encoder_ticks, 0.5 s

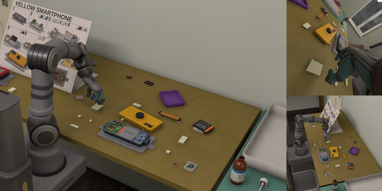R joints 40 1 56 117 -30 88 129, 347 -18 48, -6 1 -100, -28 -96 1, 21, tips 13 16 91, 14 63 92, 6 36 62. Torso joints 384. Base. Camera -825 -854 991, 75 40 -53, 50 -87 6
2507,2054,2681,3377,1707,3048,3512,21,13,16,91,14,63,92,6,36,62,384,0,0,2048

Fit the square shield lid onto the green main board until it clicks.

2451,1957,2756,3436,1683,2797,3241,22,14,15,91,14,62,92,6,37,61,384,0,0,2048
